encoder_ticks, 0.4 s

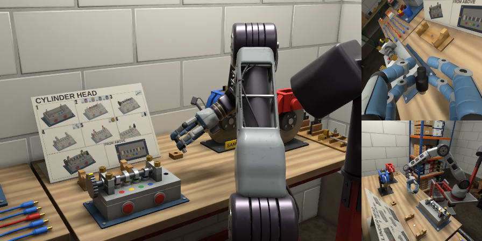R joints 100 36 94 53 85 -8, 422 -544 140, 84 17 -51, -13 -85 -51, 17, tips 18 -16 147, 18 17 147, -18 18 147, -18 -18 147. Torso joints 277. Base. Camera 550 650 591, -11 -95 -30, -99 12 -1
3188,2458,3113,2654,3020,1955,17,18,-16,147,18,17,147,-18,18,147,-18,-18,147,277,0,0,2048

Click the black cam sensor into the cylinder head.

3215,2467,3335,2852,3114,1405,17,18,-17,147,18,17,147,-18,10,145,-18,-11,144,277,0,0,2048
